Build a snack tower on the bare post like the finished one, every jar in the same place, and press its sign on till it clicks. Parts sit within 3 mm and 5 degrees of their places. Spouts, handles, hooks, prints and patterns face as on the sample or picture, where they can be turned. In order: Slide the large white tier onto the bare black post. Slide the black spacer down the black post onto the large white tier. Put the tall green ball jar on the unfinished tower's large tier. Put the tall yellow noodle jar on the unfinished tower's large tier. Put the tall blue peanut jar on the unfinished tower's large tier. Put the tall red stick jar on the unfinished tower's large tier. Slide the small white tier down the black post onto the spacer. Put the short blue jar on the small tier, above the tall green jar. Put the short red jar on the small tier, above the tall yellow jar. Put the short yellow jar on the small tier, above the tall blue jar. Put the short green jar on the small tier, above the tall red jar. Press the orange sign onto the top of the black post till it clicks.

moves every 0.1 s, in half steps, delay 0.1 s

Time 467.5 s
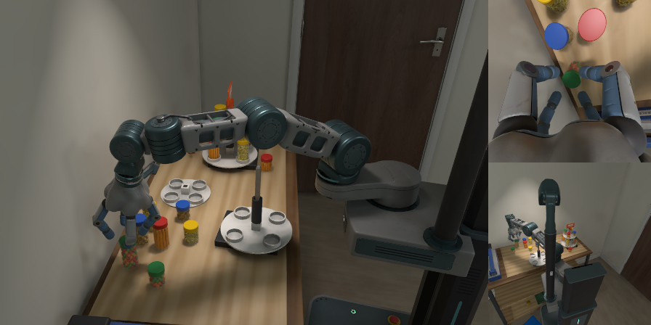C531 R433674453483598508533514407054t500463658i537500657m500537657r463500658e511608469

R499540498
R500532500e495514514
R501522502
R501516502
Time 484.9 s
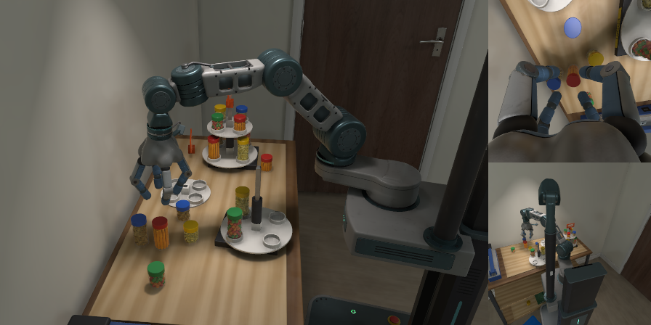C531 R448663479496600499540500409054t500463658i537500657m500537657r463500658e519592501

R443538480502486496500
R465528486500492497500
R480520493
R492510499
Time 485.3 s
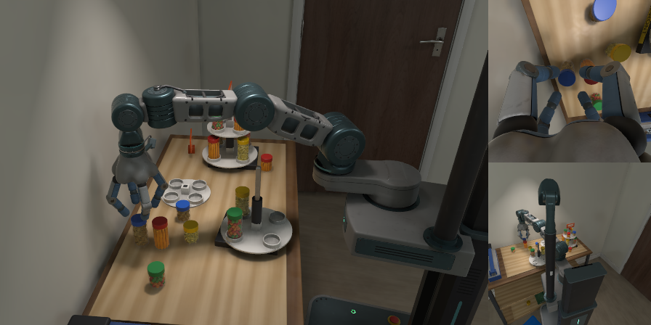C531 R436671474501600500550500413054t500463658i537500657m500537657r463500658e505609492

hold
R500500500
hold
R500502500
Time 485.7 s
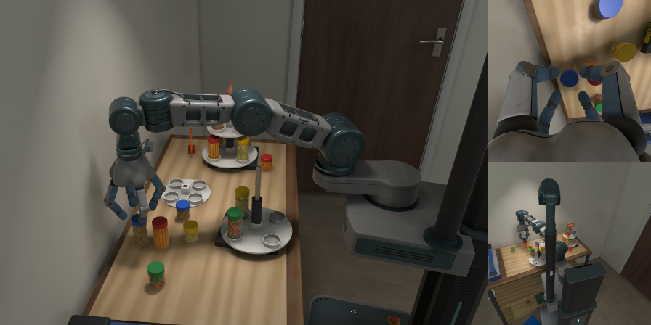C531 R435672474500600500550500413054t500463658i537500657m500537657r463500658e505611491

R500510500
R499522498501498502500
R499536498
R500540500
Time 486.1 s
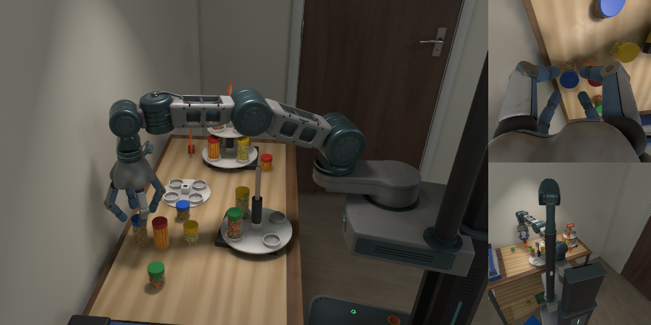C531 R435675474500600500550500413054t500463658i537500657m500537657r463500658e505611491

R500534503
R500522500
R500512500
hold
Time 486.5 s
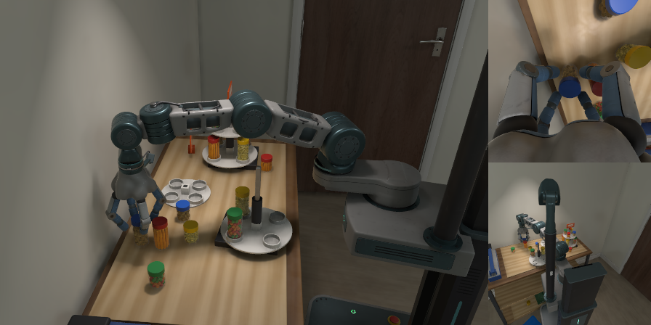C531 R435682474500600500551501414054t500463658i537500657m500537657r463500658e505612492

R500500500
hold
Rt500505500i495500500m500495500r505500500
hold
Rt500505500m500495500r505500500
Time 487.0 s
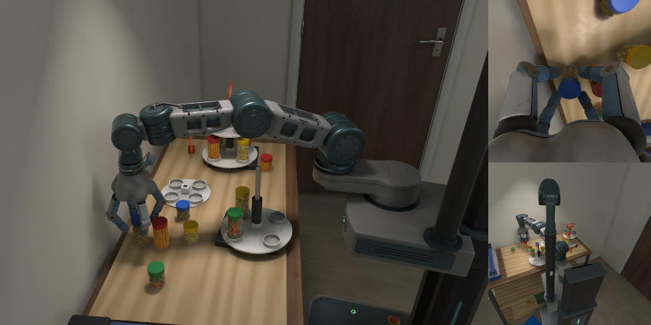C531 R435682474499600500551501414050t500465658i535500657m500535657r465500658e505613492

Rt500505500i495500500m500495500r505500500
Rt500505500i496500500m500495500r505500500
Rt500505500i496500500m500495500r505500500
Rt500505500i495500500m500495500r505500500
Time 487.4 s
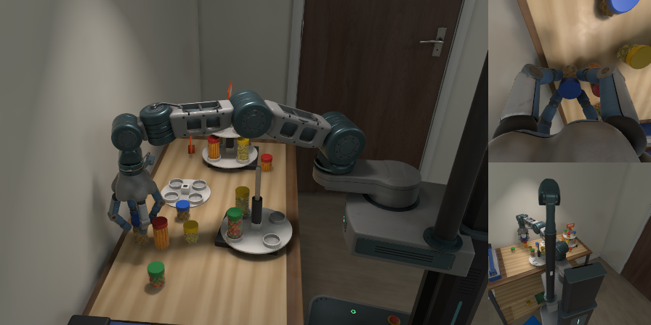C531 R435682474499600500551501414038t500471658i529500657m500529657r471500658e505613492

Rt500500499i500500501m500499500r505500500
Rt500505498i493500497m500492497r508500497
Rt500511495i485500493m500484493r515500493
R500498500t500513495i481500491m500481491r518500491
R500490500t500512495
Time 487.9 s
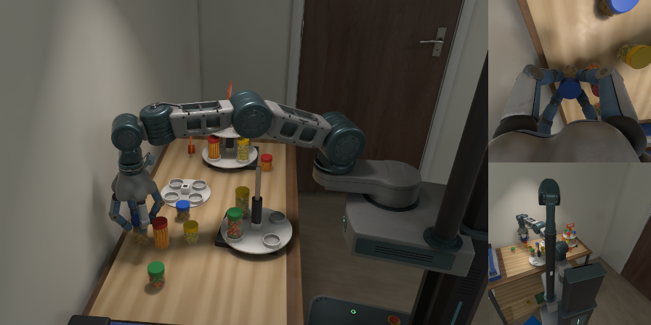C531 R435682474499600500551501414035t500473657i528500657m500527657r474500658e505613492

R500480500t500512495
R497464500500500503500i482500492m500482492r518500492
R496446498499498506500i481500491m500481491r518500491
R495426494500494510500t500513495r519500491
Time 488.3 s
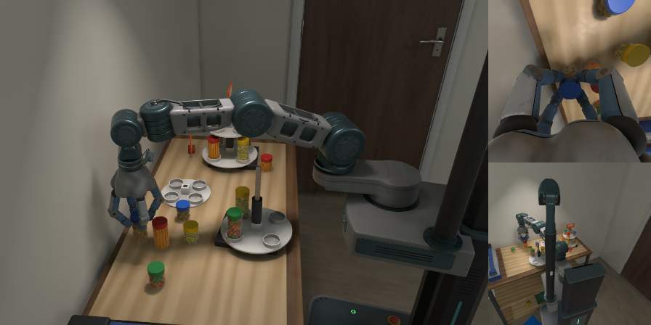C531 R434678474499600500551501414034t500474657i527500657m500527657r474500657e505611491

R498412487501488514500m500480491
R510414483503486515500t500513494i480500490r520500490
R521426482504486512500
R541442477506486505500
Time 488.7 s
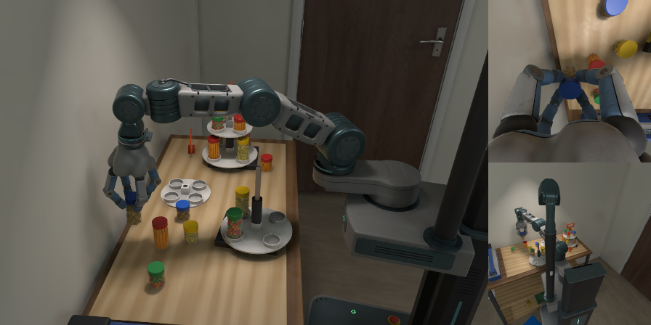C531 R434661471490599500556506417034t500474657i527500657m500527657r474500657e510602489

R557456476507486500500
R579468469508484497500
R598478467510484493500
R609488469508484491500
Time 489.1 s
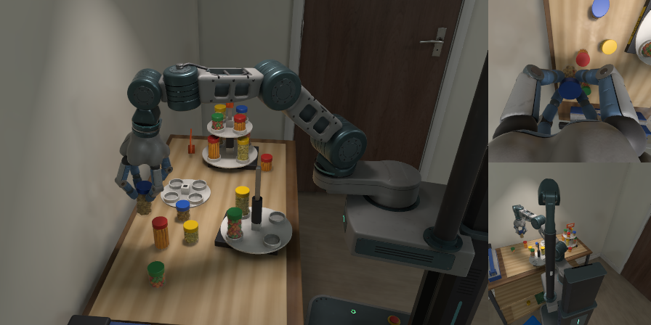C531 R445651466488599503565510425033t500474657i527500657m500527657r474500657e521590486

R610496464507484490500
R611502468504484489500e560468520
R611506468503484490500
R611512472501486492500
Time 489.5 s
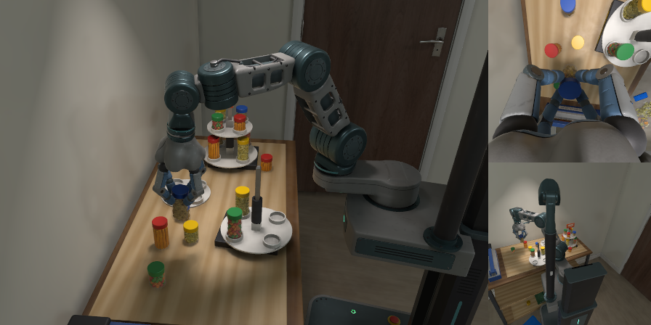C531 R468650459492599507574510433033t500474657i527500657m500527657r474500657e536580487

R612516477500486493500
R612522490498486494500
R610528504496486495500
R605534522495486494500
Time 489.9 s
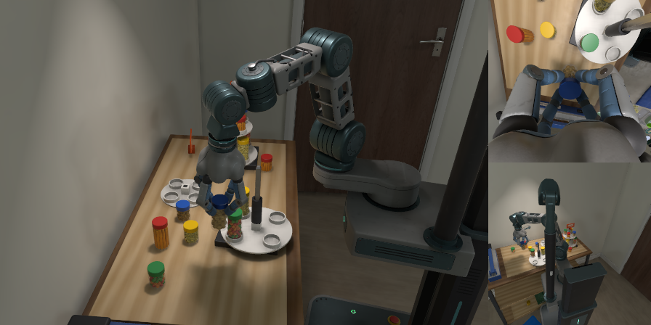C531 R491653454495600507581508442033t500474657i527500657m500527657r474500657e549574495

R599538536494488492500
R587542547492488493500m501479490
R574544550494490495500
R557540543495492494500
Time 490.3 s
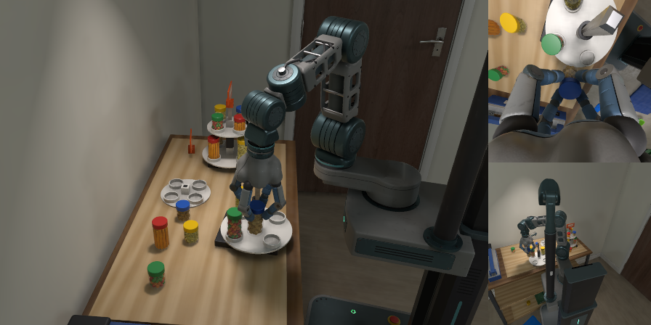C531 R512661461497600503586504450033t500474657i527500657m500527657r474500657e560571508

R537534533
R520528520498498497500
R510520510499498498500
R505510504
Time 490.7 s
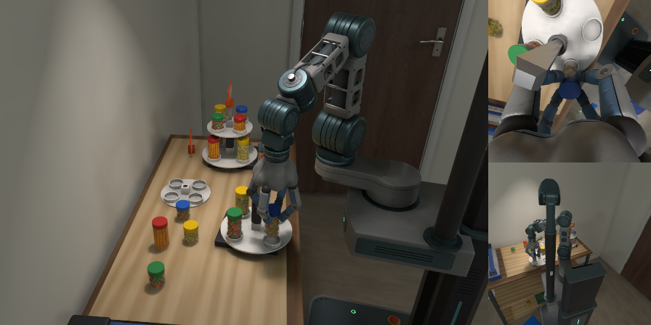C531 R521669468500600500588500453033t500474657i527500657m500527657r474500657e564570515

R501504502
hold
hold
hold
R500500500499500498500
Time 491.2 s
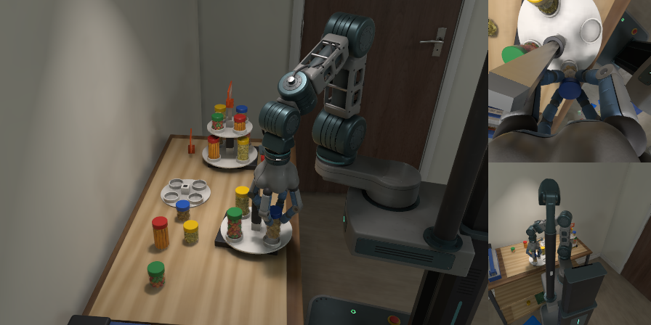C531 R522670469500600500589500454033t500474657i527500657m500527657r474500657e564570515

R497502500496500495500
R497506500494500495500
R497508500494500495500
R500510500
